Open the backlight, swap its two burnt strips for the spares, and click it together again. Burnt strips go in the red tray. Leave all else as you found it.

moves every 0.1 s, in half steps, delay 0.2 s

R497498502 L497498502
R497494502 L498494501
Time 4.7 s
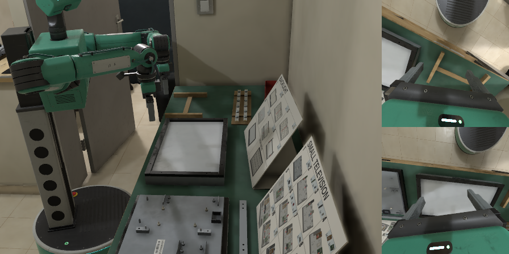C527 R455651573499600499482501598110e375594527 L461670678499600500481500598110e438633766

R497482502e504488499 L498484501e500486497
R497468500e504470499 L497468500e500470497
R496456501e504456499 L496456501e500458497
R497446502e503454500 L497448502e500452497
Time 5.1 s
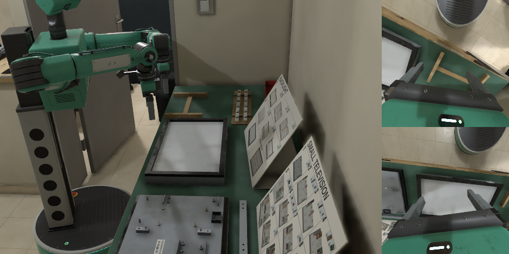C527 R455649574499600499482500598110e375593527 L461667678499600500481500598110e438631766

R497440502e504454502 L497442502e500450497
R498448501e503456500 L498446501e500454497
R497456500e504458499 L498454501e500458497
R497456500e504458499 L497456502e502458499
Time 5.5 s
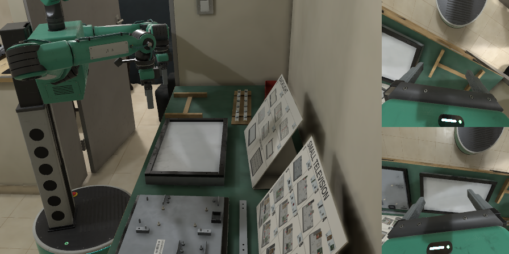C527 R455638574499600499482500598110e375583527 L461656678499600500481500598110e438621766

R497452502e504458499 L497454502e502456499
R497452502e504458499 L497454502e500456497
R497456502e504458499 L497456502e500456497
R496456501e503456500 L498456501e500456497
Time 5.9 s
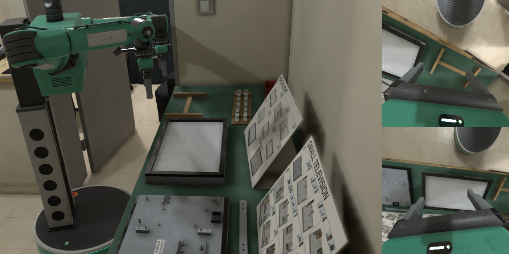C527 R455629573499600499482500598110e375573527 L461647678499600500481500598110e438612766

R496460501e504458499 L498460501e500460497
R497470502e506466498 L497470502e500468500
R497484502
hold
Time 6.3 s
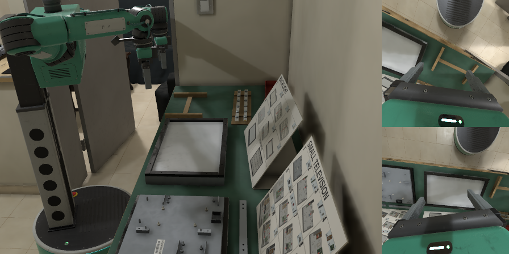C527 R455620573499600499482500598110e375564527 L461638678499600500481500598110e438602766

hold
hold
hold
hold
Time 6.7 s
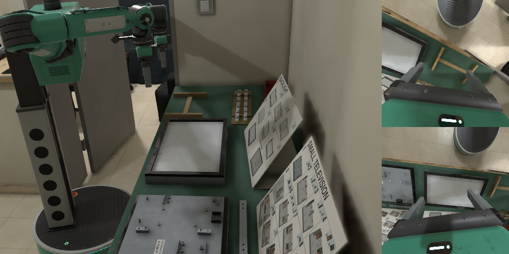C527 R455619573499600499482500598110e375562527 L461638679499600500481500598110e438601766

B503495494
B509486482
B516476468
B521466455
L503500490 B526457445
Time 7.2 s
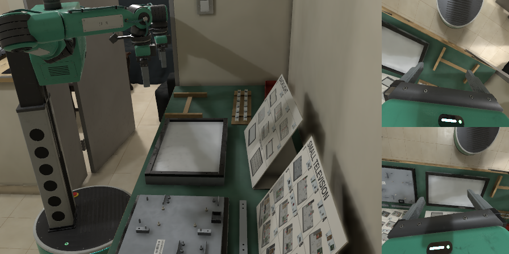C527 R454618570500600499484501599110e374562524 L462637675499600500483500599110e442601762

B529449436
B532445430
B533443427
B532444427
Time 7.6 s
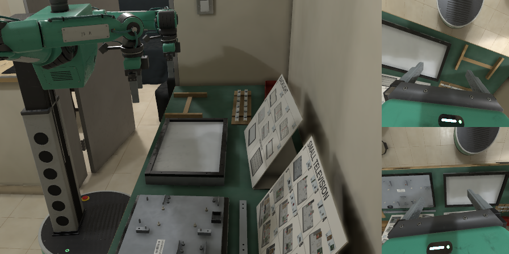C527 R450619536499600499499501600110e362562504 L474638638499600500499500600110e467601728

B531446430
B529451436
B525457445
B520466456
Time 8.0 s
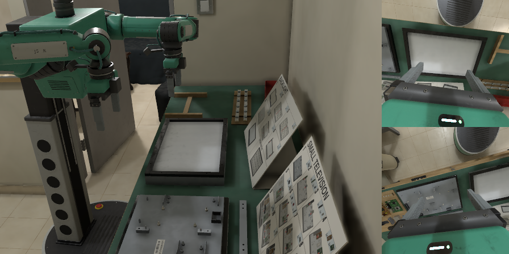C527 R434620493499600500521500598110e342562481 L479638588499600501520499598110e492600678

B515476469
B509487483
hold
hold
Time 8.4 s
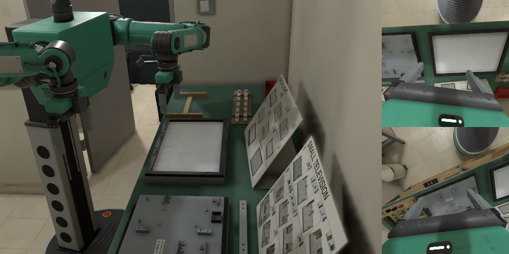C527 R419620468499600500534500594110e326561469 L477638555499600501533499594110e502600644

hold
hold
hold
hold
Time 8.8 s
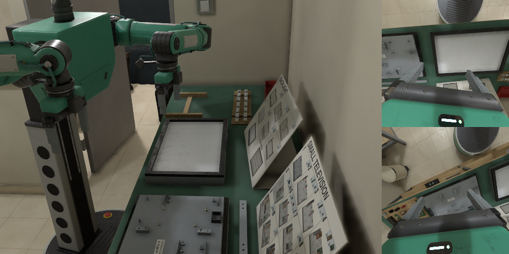C527 R418619468499600500535501594110e325561468 L477637555499600500534500594110e502600641

hold
hold
hold
hold
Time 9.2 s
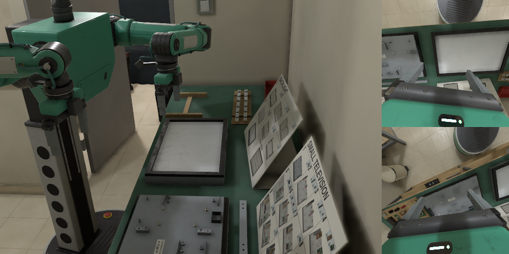C527 R418619466499600500535500594110e325562467 L477638554499600501534499594110e502600641

R498498501500500500460 L503512530500498500460e510482533
R498498501500500500460 L511526565500496500460e518482565
R499496506500500500460 L518536600500492500460
R498496507500500500460 L520542619500492500460
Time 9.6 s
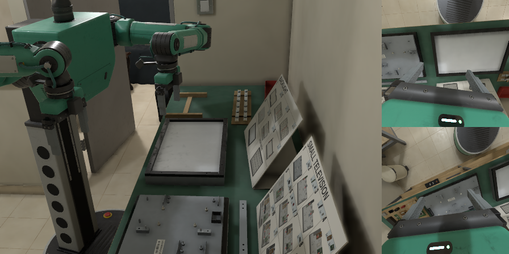C527 R418619466499600500534500594102e326562467 L477639556499600501534500594106e503599643

R497498505500500500471 L520548626500492500467
R497498502 L521548624500490500500
L519550622500490500500
L519548622500492500500
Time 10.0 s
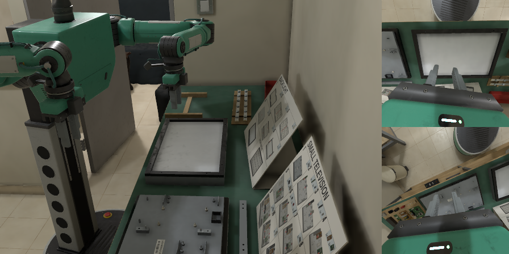C527 R418619467499600500534500594033e325562468 L481648579500600500528500596033e506602667

L519548625500492500500
L521548624500490500500
L521550624500490500500
L521550624500492500500
